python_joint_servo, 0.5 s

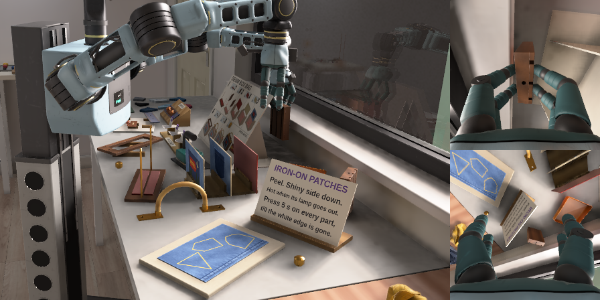R joints 127 19 -116 61 -55 97 126, 552 -141 328, 0 0 -100, 0 100 0, 112, tips 19 -66 131, 19 66 131, -19 66 131, -19 -66 131. L joints 111 51 -115 67 -78 84 -138, 576 407 182, 8 4 -100, -86 -50 -9, 21, tips 19 18 131, 19 -19 131, -19 -18 131, -19 19 131. Torso joints 658. Base. Camera 569 -1399 603, -10 94 -32, 99 11 3
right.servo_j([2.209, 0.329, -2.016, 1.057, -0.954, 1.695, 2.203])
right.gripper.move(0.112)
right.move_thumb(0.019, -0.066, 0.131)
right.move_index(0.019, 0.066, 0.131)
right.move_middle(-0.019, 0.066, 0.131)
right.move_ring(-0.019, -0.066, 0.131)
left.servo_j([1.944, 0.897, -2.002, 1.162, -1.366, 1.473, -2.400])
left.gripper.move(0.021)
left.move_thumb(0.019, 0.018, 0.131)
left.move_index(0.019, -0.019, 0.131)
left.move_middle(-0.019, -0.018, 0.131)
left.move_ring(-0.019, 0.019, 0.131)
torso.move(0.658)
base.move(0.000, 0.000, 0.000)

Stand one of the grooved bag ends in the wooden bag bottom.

right.servo_j([2.222, 0.385, -2.004, 1.157, -0.975, 1.661, 2.131])
left.servo_j([1.969, 0.889, -1.993, 1.150, -1.363, 1.506, -2.403])
left.gripper.move(0.006)
left.move_thumb(0.019, 0.005, 0.126)
left.move_index(0.019, 0.001, 0.123)
left.move_middle(-0.019, 0.001, 0.123)
left.move_ring(-0.019, 0.000, 0.123)
